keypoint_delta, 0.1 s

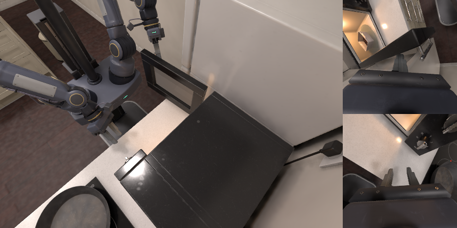R -243 670 234, 45 80 -40, -10 -40 -91, 38. L -62 545 574, 19 83 -52, -19 55 82, 0. Camera 1699, -1 89 46, 100 1 0

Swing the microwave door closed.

R500500500 L471500455491503501490499493
